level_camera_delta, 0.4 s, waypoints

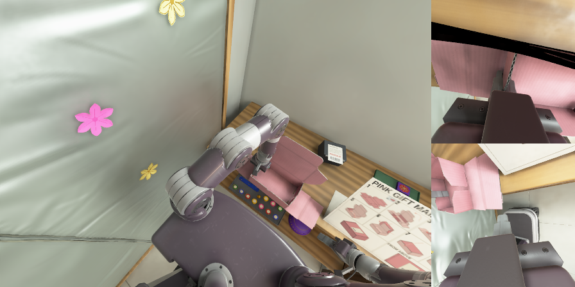R 473 832 52, -27 78 56, 65 58 -49, 0. L 236 860 390, 0 100 0, 74 0 -67, 6. Base. Head 39 56. Camera 1636, 0 83 56, 100 0 0

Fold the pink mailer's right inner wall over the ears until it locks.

R511550533500500500500 L499506499499500501494 B500500500
